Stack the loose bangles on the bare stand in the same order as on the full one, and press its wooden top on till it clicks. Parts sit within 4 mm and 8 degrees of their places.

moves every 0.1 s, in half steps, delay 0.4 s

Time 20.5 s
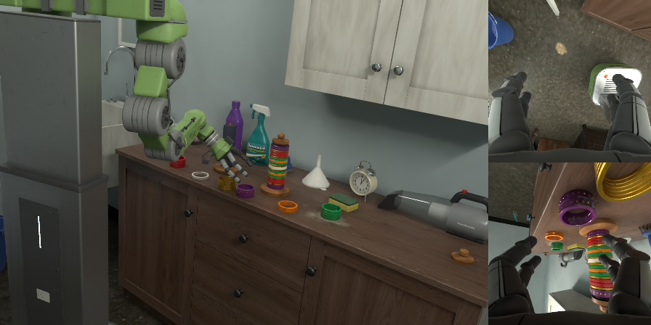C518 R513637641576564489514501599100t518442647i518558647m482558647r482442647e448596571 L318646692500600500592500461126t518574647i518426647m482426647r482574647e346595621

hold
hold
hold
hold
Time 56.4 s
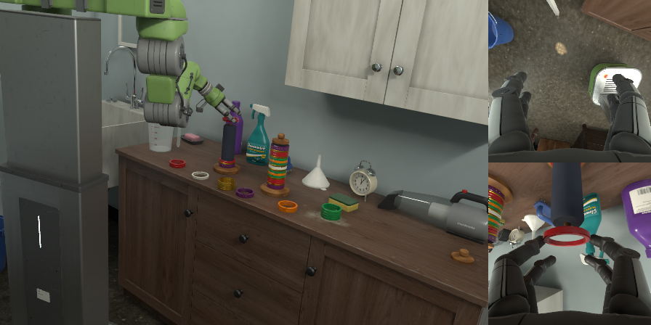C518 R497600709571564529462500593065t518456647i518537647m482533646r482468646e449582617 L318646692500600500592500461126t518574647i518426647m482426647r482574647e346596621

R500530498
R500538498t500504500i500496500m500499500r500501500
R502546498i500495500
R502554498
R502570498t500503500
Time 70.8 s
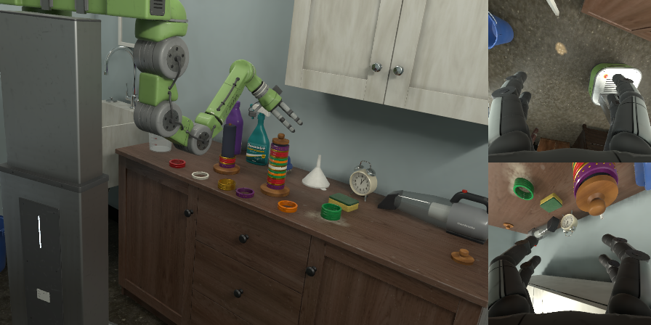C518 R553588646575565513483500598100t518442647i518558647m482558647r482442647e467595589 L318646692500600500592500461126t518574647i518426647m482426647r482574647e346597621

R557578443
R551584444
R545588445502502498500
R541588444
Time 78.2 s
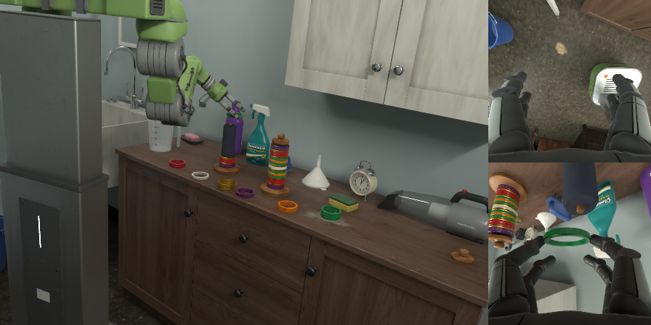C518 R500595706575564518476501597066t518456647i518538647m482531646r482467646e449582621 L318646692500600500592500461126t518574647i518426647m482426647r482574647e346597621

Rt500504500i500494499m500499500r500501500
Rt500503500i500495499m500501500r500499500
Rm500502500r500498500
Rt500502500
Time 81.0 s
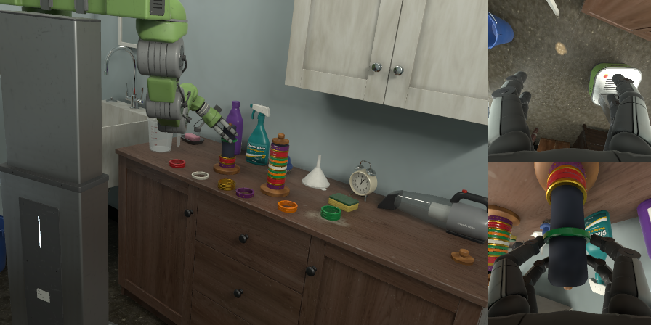C518 R497624709575564519475501597066t518456647i518538647m482531646r482468646e448589620 L318646692500600500592500461126t518574647i518426647m482426647r482574647e346597621

hold
hold
hold
Rt500502500i500498500
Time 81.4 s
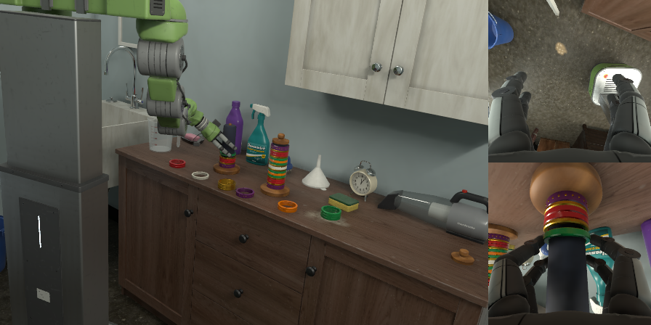C518 R497637709575564519475500597066t518456647i518538647m482531646r482468646e448590620 L318646692500600500592500461126t518574647i518426647m482426647r482574647e346597621

R502500498t500499500i500499500
Ri500501500m500501500r500499500
R499498496t500498500i500502500m500502500r500498500
R489496494t500498500i500503500m500503500r500497500
R474492490t500497500i500503500m500504500r500496500
R450484482500502500500t500492500i500510500m500513500r500487500
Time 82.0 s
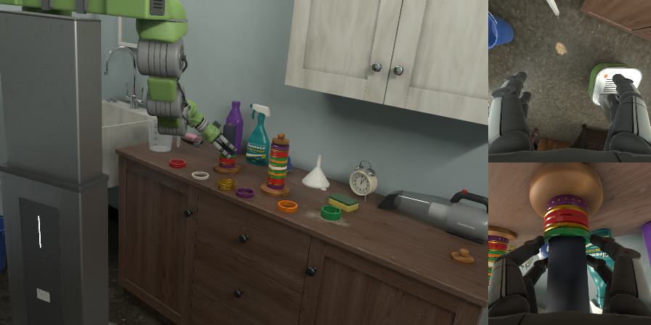C518 R497638709574564519475500597067t518455647i518538647m482531646r482468646e448590620 L318646692500600500592500461126t518574647i518426647m482426647r482574647e346597621

R432476473500506500500t500487500i500515500m500521501r500479500
R423458467500508500500t500487500i500516500m500521501r500478500
R428438462500508500500t500493500i500510499r500486500
R448418460500508500500t500499500m500507499
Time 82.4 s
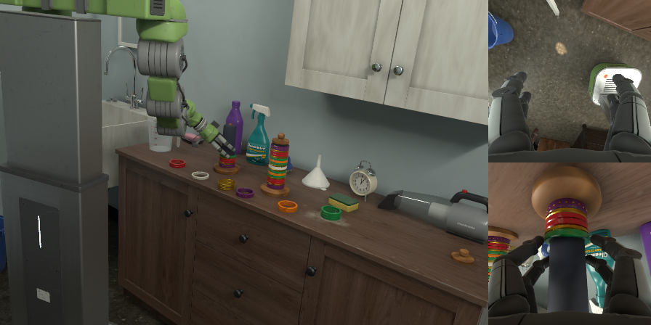C518 R494638708574564519475500597072t518453647i518541647m482534646r482465646e447591619 L318646692500600500592500461126t518574647i518426647m482426647r482574647e346597621

R475404460500510500500t500503500r500499500
R504396463500512500500
R522396466500512500500
R542402462498512500500
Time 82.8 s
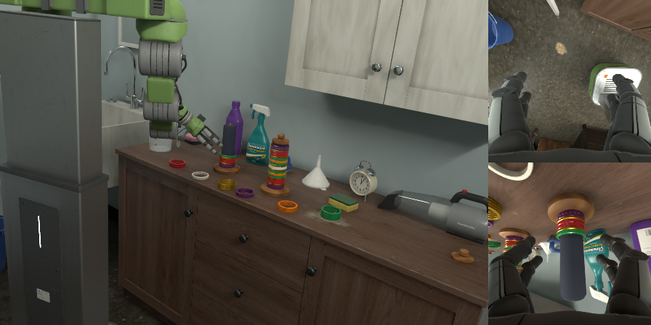C518 R479629702575564517479500598101t518439647i518556647m482555647r482443647e440593615 L318646692500600500592500461126t518574647i518426647m482426647r482574647e346597621

R555412456498512500500
R568424447500512500500
R577438440500512498500
R584452434500512498500
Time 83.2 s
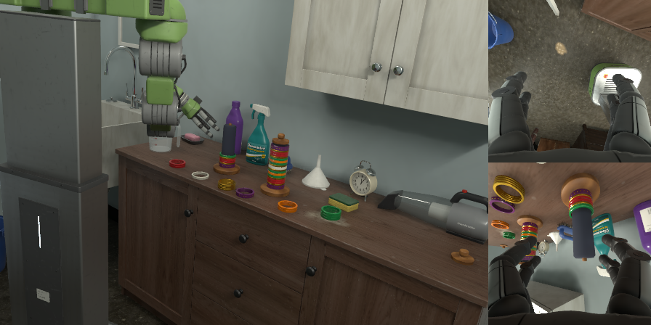C518 R478609695576564512485499599100t518442647i518558646m482558646r482442647e440590613 L318646692500600500592500461126t518574647i518426647m482426647r482574647e346597621

R588462434500514498500
R589472431498514500500e536492473 Le500502502
R589480431498514500500
R589486429500512498500
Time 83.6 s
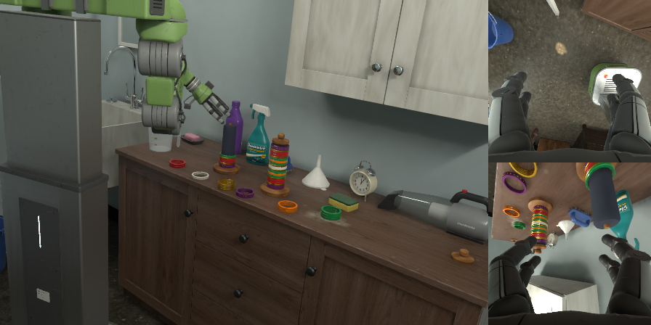C518 R490594685576565506492499600100t518442647i518558646m482558646r482442647e445588611 L318646692500600500592500461126t518574647i518426647m482426647r482574647e346597621

R589492429500512498500
R589494429500512500500
R589498431500512500500
R589502431500512498500
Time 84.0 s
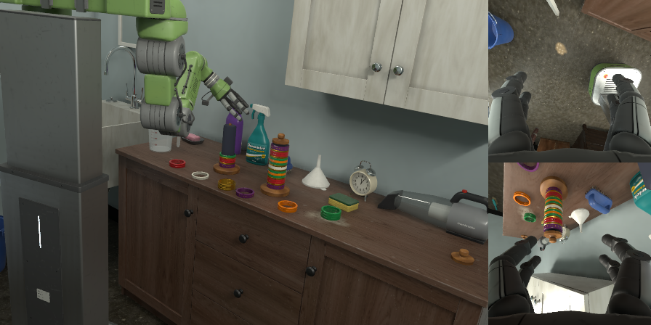C518 R511587669576565498502500600100t518442647i518558646m482558646r482442647e454588604 L318646692500600500592500461126t518574647i518426647m482426647r482574647e346598621

R587506430500512498500
R585510430500512500500
R585516428500512500500
R581526429500512500500
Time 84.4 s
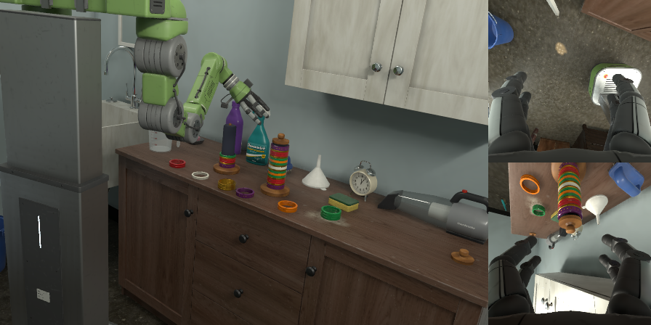C518 R527586656576565493509500600100t518442647i518558646m482558646r482442647e459590600 L318646692500600500592500461126t518574647i518426647m482426647r482574647e346598621

R577538430500512500500
R567552431500512498500
R556566435500510498500
R539582442500510500500
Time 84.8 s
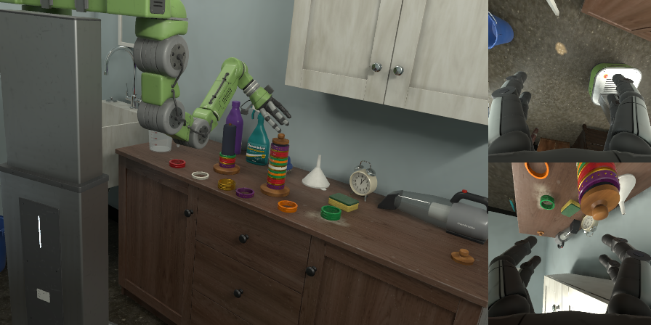C518 R545589642575565486518500598100t518442647i518558646m482558646r482442647e466592595 L318646692500600500592500461126t518574647i518426647m482426647r482574647e346598621

R522592451500510500500
R504600465500510500500
R489606473500508500500
R476606482500508498500
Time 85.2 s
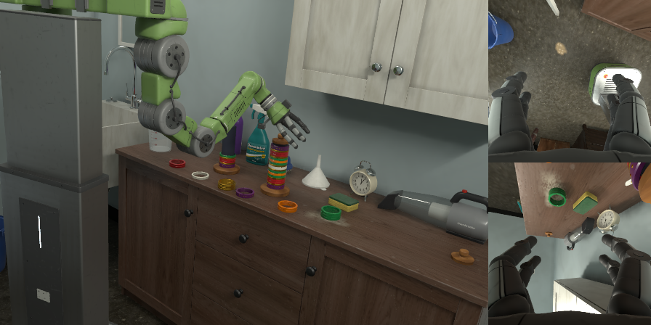C518 R559599628574564480526500597100t518442647i518558646m482558646r482442647e470597589 L318646692500600500592500461126t518574647i518426647m482426647r482574647e346598621

R468604489500508498500
R463594496500508500500
R465582498
R472560501502504500500
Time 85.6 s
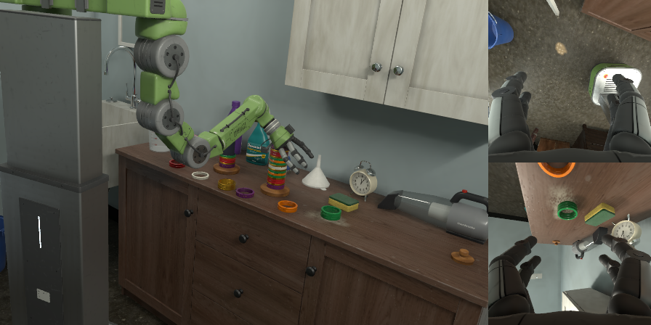C518 R562620619572565475533500595100t518442647i518558646m482558646r482442647e466604582 L318646692500600500592500461126t518574647i518426647m482426647r482574647e346598621

R482538499
R492516499
hold
hold
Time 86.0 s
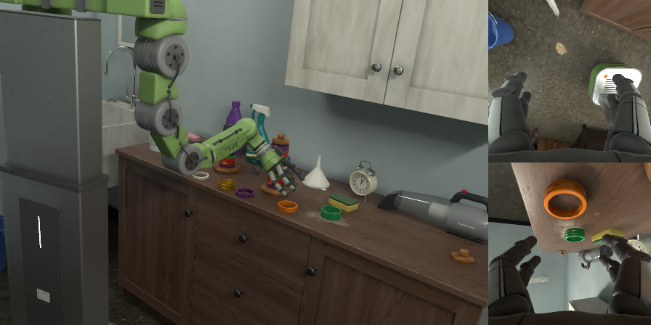C518 R555640618571564471537500593100t518442647i518558646m482558646r482442647e461608578 L318646692500600500592500461126t518574647i518426647m482426647r482574647e346598621

R500498498
hold
hold
hold
hold
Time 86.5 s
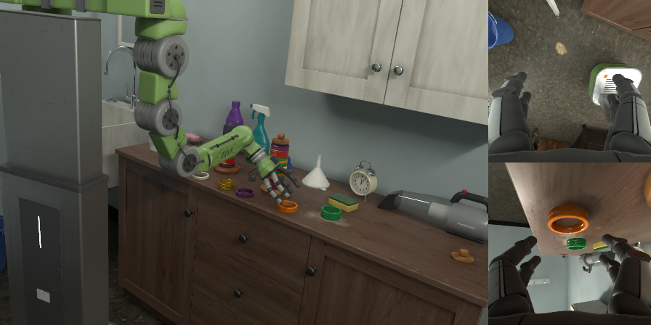C518 R552645619571564471538500592100t518442647i518558646m482558646r482442647e459609577 L318646692500600500592500461126t518574647i518426647m482426647r482574647e346598621

hold
hold
R498500500
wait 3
R507510495t500506500i500494500m500493500r500505500
R513520494498502502500t500511500i500488500m500488500r500511500
R513526494t500511500i500487500m500487500r500512500
R510526496500500500500t500508499i500487500m500487500r500512500
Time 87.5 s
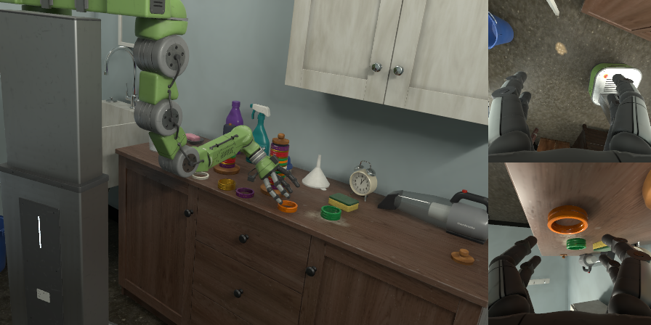C518 R552645619571564471538500592100t518442647i518558646m482558646r482442647e459609577 L318646692500600500592500461126t518574647i518426647m482426647r482574647e346598621

R506526497i500495500m500494500r500510500
R502516498t500504500i500495500m500494500r500505500
R499508496t500505500i500497500r500504500
Rt500498500i500495500m500495500r500504500
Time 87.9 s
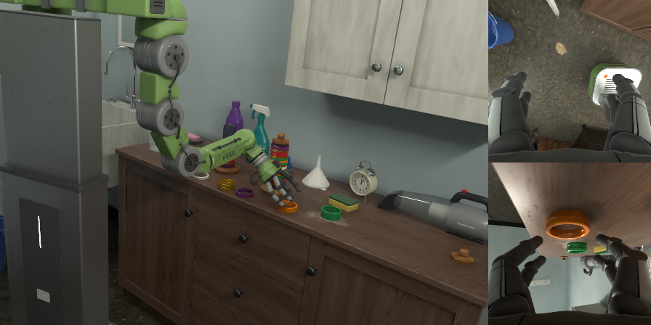C518 R554651618570564470539501592075t518454647i518545646m482545646r482454647e461609578 L318646692500600500592500461126t518574647i518426647m482426647r482574647e346598621

R500500498t500503500i500487499m500488499r500512499
Rt500507500i500483498m500484498r500516498
Rt500509500m500486498r500514498
Rt500511499i500486498m500490499r500510498
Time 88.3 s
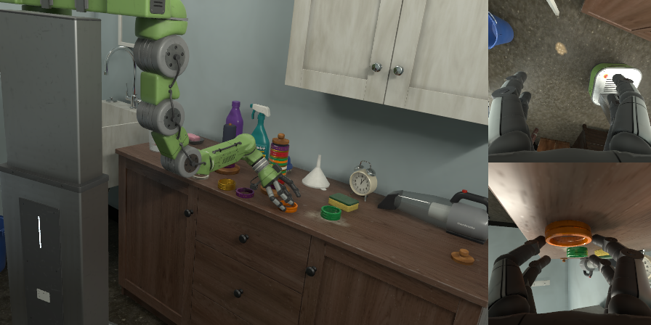C518 R555653618570564470539500592068t518457646i518541646m482539646r482460647e461610578 L318646692500600500592500461126t518574647i518426647m482426647r482574647e346598621

Rt500508499i500489499m500498500r500502500
Rt500506500i500491499m500503501r500497501
R500498498t500504500i500493500m500507502r500493502
R500488498t500503500i500494499m500507501r500493501
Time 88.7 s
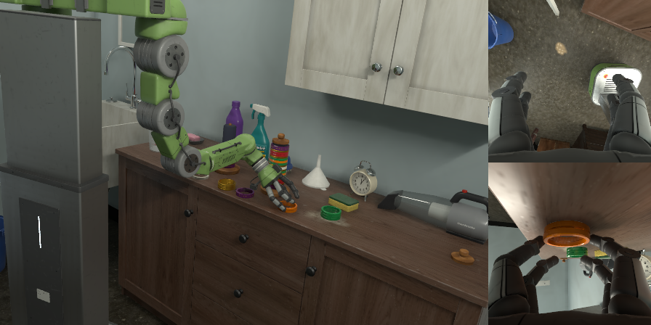C518 R555653618570564470539500592064t518456647i518537646m482523644r482476645e461610578 L318646692500600500592500461126t518574647i518426647m482426647r482574647e346598621

R502472500i500495500m500505501
R506444501500496500500t500503500m500504500r500497500
R511420502500494500500r500498500
R515402505500492500500t500502500i500495499r500498500
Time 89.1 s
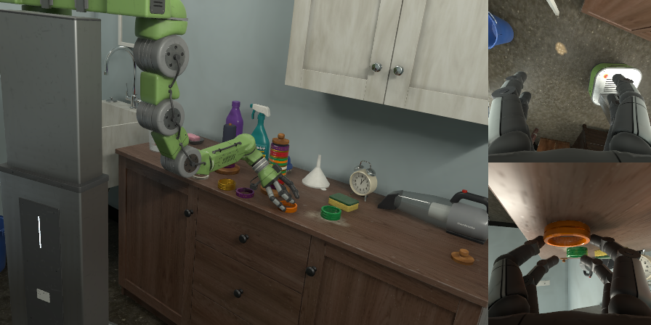C518 R554653618570564470539500592065t518456647i518537647m482527646r482472646e461610578 L318646692500600500592500461126t518574647i518426647m482426647r482574647e346598621

R520394509500490500500m500501500
R524392510500488500500
R524392510500488500500
R521392515500488500500t500504500i500495500m500499500r500501500
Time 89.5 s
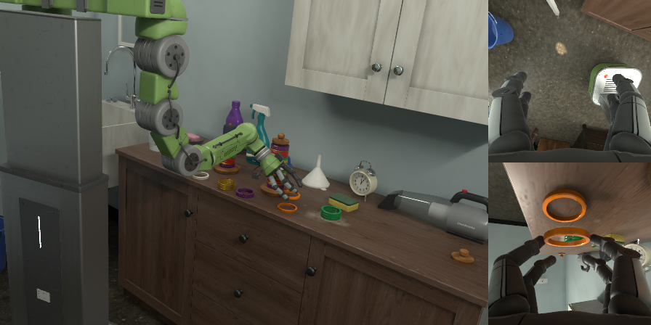C518 R556640619571564472536500593066t518456647i518538647m482531646r482468646e461609578 L318646692500600500592500461126t518574647i518426647m482426647r482574647e346598621

R514390522500488500500i500494499r500502500
R498398535500488500500
R482406548500486500500r500501500
R462422563500486500500i500495500r500499500
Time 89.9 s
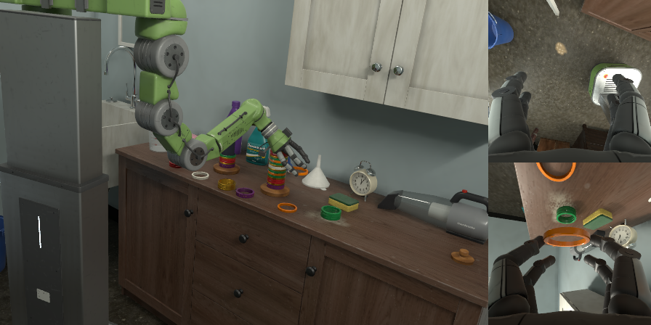C518 R561618621573565479528500596066t518456647i518537647m482532646r482467646e465605581 L318646692500600500592500461126t518574647i518426647m482426647r482574647e346598621

R450436572500486500500t500503500m500501500
R441454577500486500500
R435466581500484500500r500499500
R431476581500484500500t500502500i500496499
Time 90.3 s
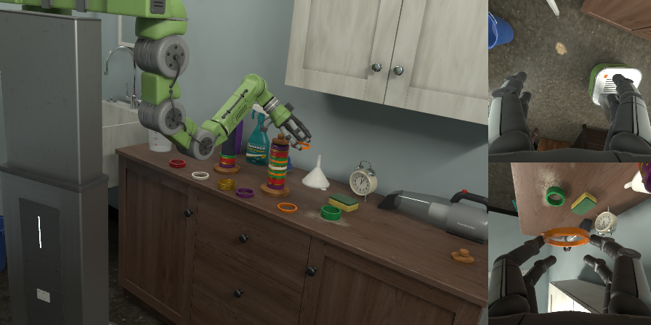C518 R558595632575565487517500599065t518456647i518537647m482531646r482469646e470597590 L318646692500600500592500461126t518574647i518426647m482426647r482574647e346598621

R429484580500484500500m500501500
R426490578500484500500i500495499
R424496578502486500500t500504500i500494500m500499500r500501500
R425498580502486500500t500505500i500493500m500497500r500502500
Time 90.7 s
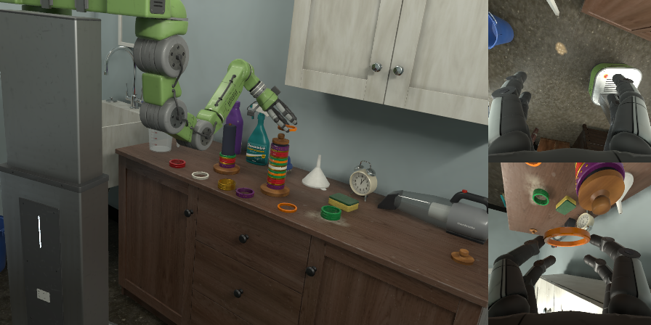C518 R547588647576565494508501600066t518456647i518538647m482532646r482468646e468593596 L318646692500600500592500461126t518574647i518426647m482426647r482574647e346598621

R427500580500486500500t500506500r500503500
R427502580500484502500t500505500i500493499r500502500
R429508580500484502500t500504500i500494499m500501500r500500501
R429512580502486500500t500503500r500498500
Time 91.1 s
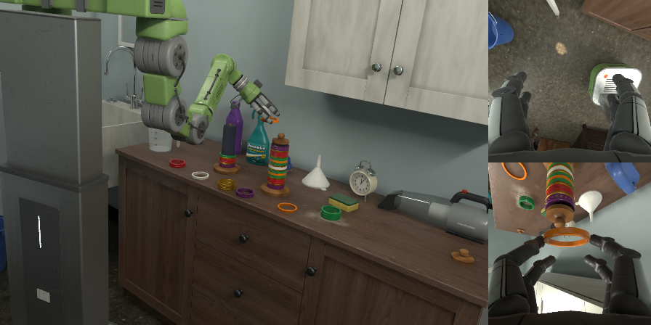C518 R532586664577564502497500600066t518456647i518537647m482532646r482468646e463591603 L318646692500600500592500461126t518574647i518426647m482426647r482574647e346598621

R431516579502488500500i500495499m500502500
R433522579502488502500t500502500r500498500
R437528578500488502500m500502500
R444536573500488500500
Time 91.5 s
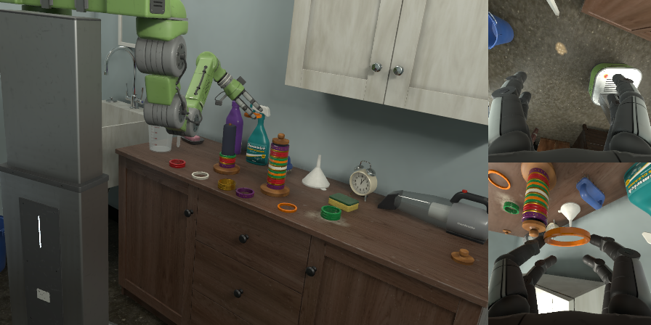C518 R515588684576564510486501599065t518456647i518538647m482530646r482469646e455587612 L318646692500600500592500461126t518574647i518426647m482426647r482574647e346598621

R454540561502490500500
R471536542502492502500t500504500i500494500m500498500r500501500
R486524523t500506500i500493500m500497500r500503500
R497512509
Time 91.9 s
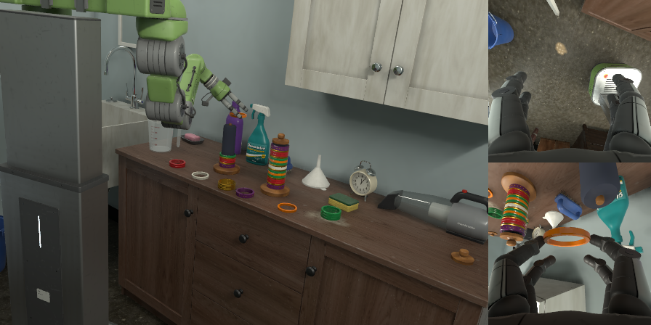C518 R501594702575564516479501598066t518456647i518537647m482532646r482467646e450583620 L318646692500600500592500461126t518574647i518426647m482426647r482574647e346598621

Rt500504500i500493499r500502500
R501500496500498500500i500494499m500501500r500499500
R501498496t500503500
Rt500502500i500495499m500502500r500498500
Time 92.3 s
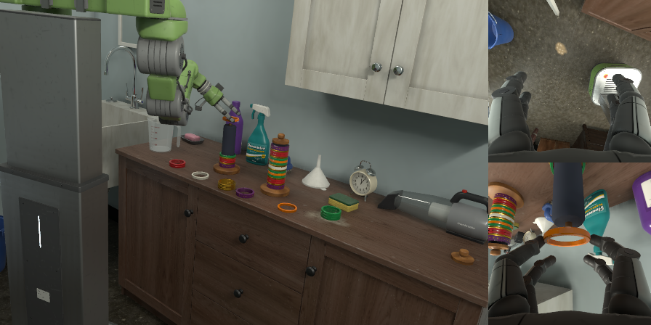C518 R497600708574564518476500597065t518457647i518538647m482530646r482469646e448582623 L318646692500600500592500461126t518574647i518426647m482426647r482574647e346598621

Rr500498500
hold
Rm500501500
Rm500500501
Rt500504499i500494499m500499500r500501499
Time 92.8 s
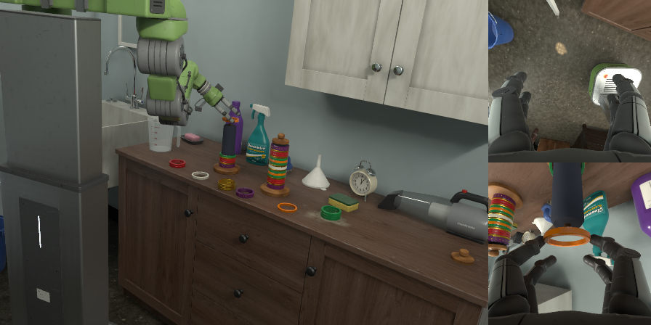C518 R497600708574564519475501597066t518456647i518538647m482531646r482468646e448582623 L318646692500600500592500461126t518574647i518426647m482426647r482574647e346598621

Rt500505500m500498500r500502500
R503498495
Rt500504500
Rt500503500i500495500m500501500r500499500
hold
Rt500502500m500502500r500498500
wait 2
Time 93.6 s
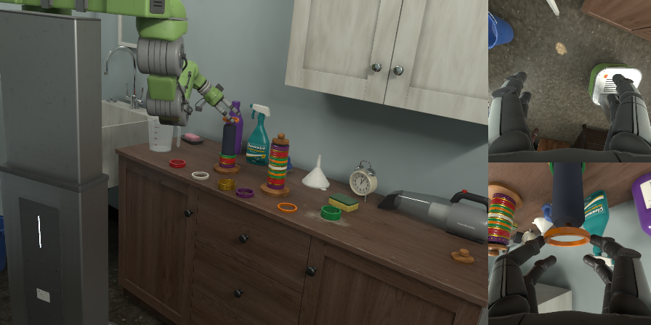C518 R497600708574565519475501597066t518456647i518538647m482531646r482469646e448583622 L318646692500600500592500461126t518574647i518426647m482426647r482574647e346598621

hold
Rt500504500i500494499m500499500r500501500
Rm500498500r500502500
Ri500493499
Rr500501500
R500504498t500503500i500495500m500501500r500499500
R500514500
R500528500r500498500
R500536498i500495499m500501500
R500548498i500496499m500501500
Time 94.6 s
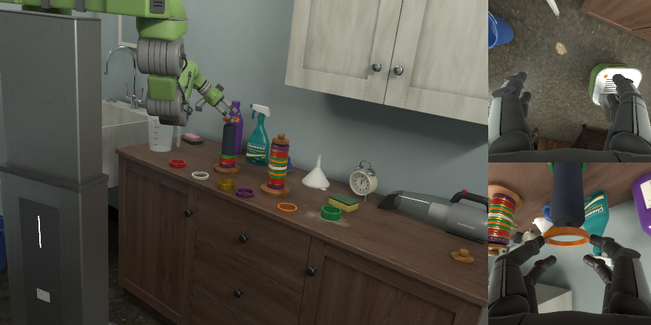C518 R497600708574564519475501597065t518456647i518537647m482531646r482469646e448583622 L318646692500600500592500461126t518574647i518426647m482426647r482574647e346598621

R499558496i500495499
R501572496m500499500r500501500
R502590498t500504500i500493500m500498500r500502500
R502594498t500505500
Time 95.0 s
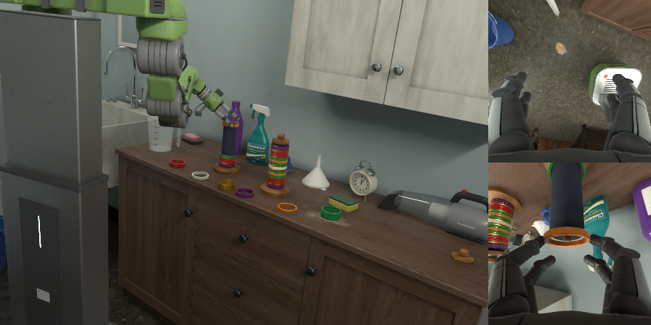C518 R497606709574564519475501597066t518456647i518537647m482532646r482467646e448584622 L318646692500600500592500461126t518574647i518426647m482426647r482574647e346598621

R499584496
R499564496t500504500i500494499
R502542498t500503500i500495499m500501500r500499500
R502522498
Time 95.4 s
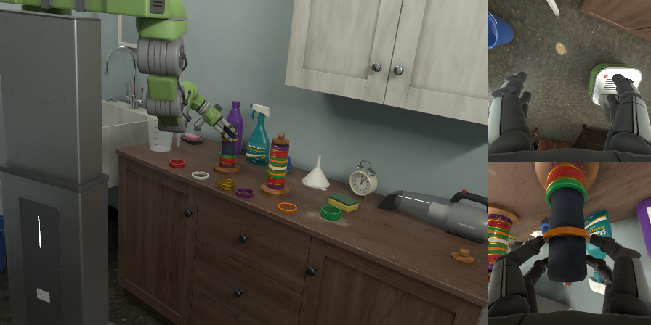C518 R497623709574564519475501597065t518456647i518537647m482531646r482468646e448588620 L318646692500600500592500461126t518574647i518426647m482426647r482574647e346598621

Rt500502499m500502500r500498500
hold
Ri500496499
hold
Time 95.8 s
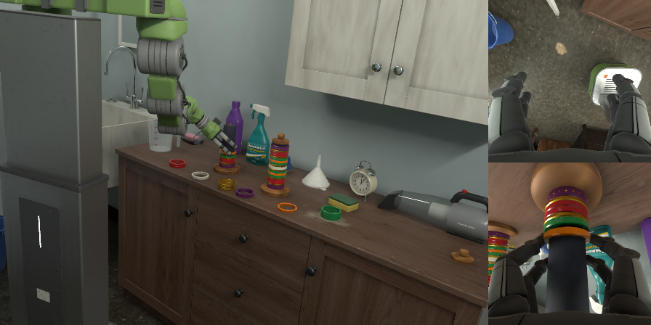C518 R497635709574564519475501597065t518456647i518538647m482531646r482469646e448590620 L318646692500600500592500461126t518574647i518426647m482426647r482574647e346598621

Rt500501500i500498500
R502500498t500500501i500500501
Rt500499500i500501500m500501500r500499500
Rt500498500i500502500m500502500r500498500
R495498495t500498500i500502500m500503500r500497500
R484494493t500497500i500503500m500504500r500496500
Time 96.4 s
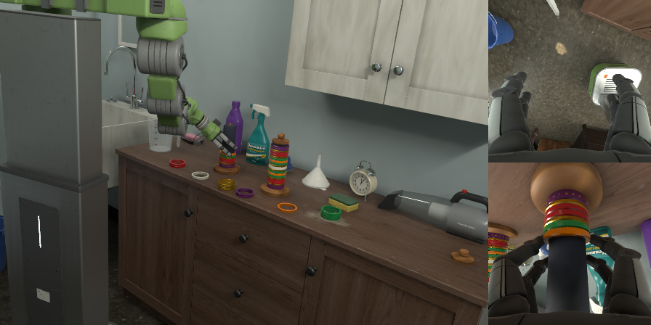C518 R497636709574565519475501597066t518455646i518537647m482532646r482467646e448590619 L318646692500600500592500461126t518574647i518426647m482426647r482574647e346598621

R463490486t500492500i500510500m500514500r500486500
R441486478500502500500t500488500i500515499m500520500r500481500
R426480462t500487500i500516499m500520500r500480500
R420468449t500493500
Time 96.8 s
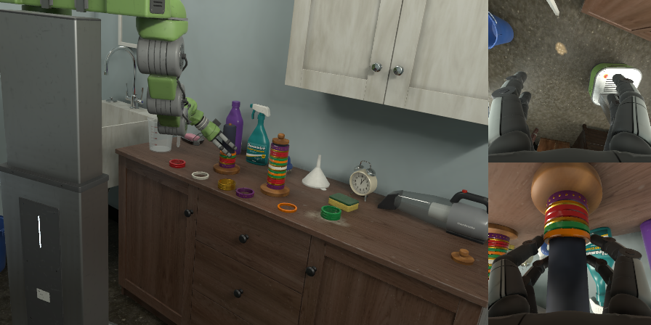C518 R495636708574565519475501597071t518453647i518540647m482535646r482465646e447590619 L318646692500600500592500461126t518574647i518426647m482426647r482574647e346598621

R436454434500502500500t500499500
R466440425t500503500i500502500
R502432420500504500500
R531430423m500501500
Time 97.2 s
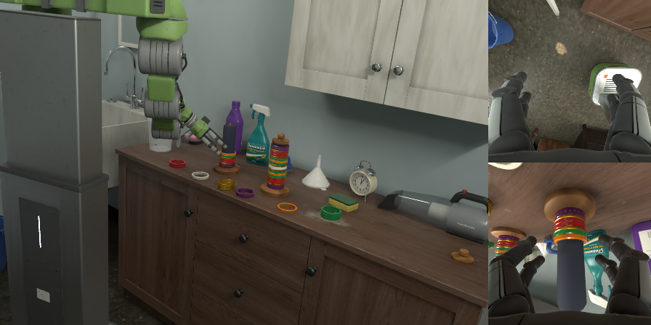C518 R483633703574565519475500597099t518440647i518555647m482554647r482446647e443593615 L318646692500600500592500461126t518574647i518426647m482426647r482574647e346598621

R552430428
R565432432498504498500
R572434435
R576438438500504498500
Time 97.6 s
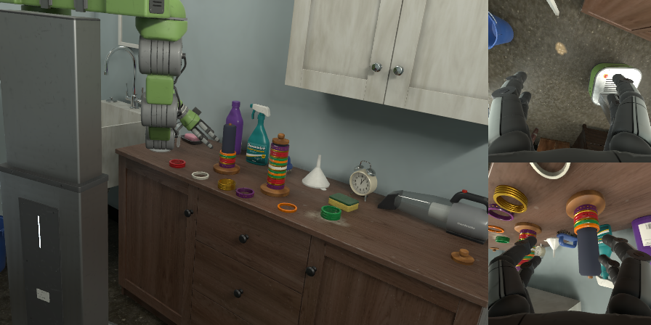C518 R478620688574565519476499597100t518442647i518558646m482557646r482442646e440599604 L318646692500600500592500461126t518574647i518426647m482426647r482574647e346598621

R583440441500504498500
R585444442500504500500
R590450444500504500500
R592454447500504498500
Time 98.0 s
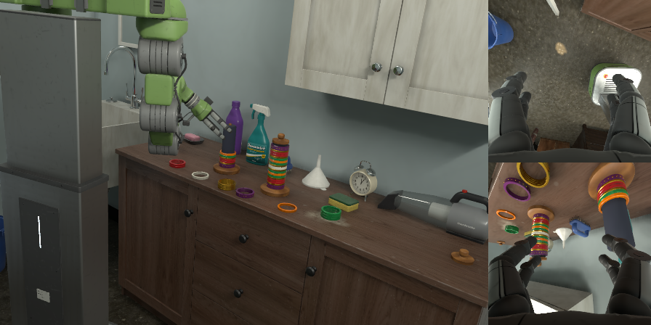C518 R490606675574565518477500597100t518442647i518558646m482558647r482442646e445600595 L318646692500600500592500461126t518574647i518426647m482426647r482574647e346598621

R597458450500504498500
R600464454500504498500
R600470458
R603474460500504500500
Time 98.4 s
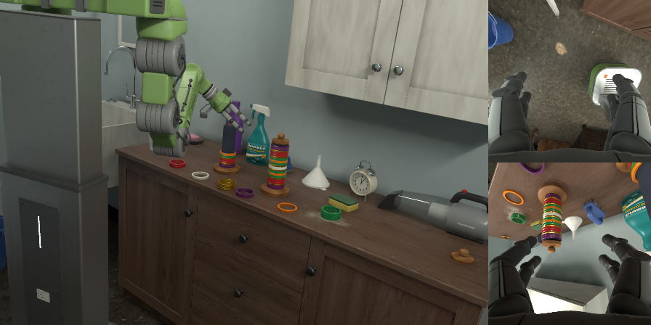C518 R508596663574565516479500598100t518442647i518558646m482558647r482442646e450600591 L318646692500600500592500461126t518574647i518426647m482426647r482574647e346598621

R605482463
R608490465
R605504463500502498500
R600518458
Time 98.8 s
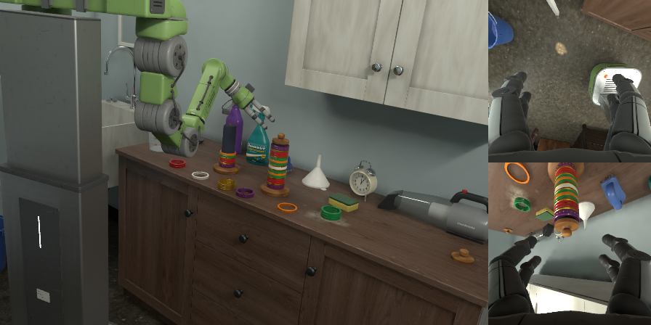C518 R529589654575565515481500598100t518442647i518558646m482558647r482442646e458599591 L318646692500600500592500461126t518574647i518426647m482426647r482574647e346598621

R592534455502504498500
R585548451
R576562446
R568570445500502500500
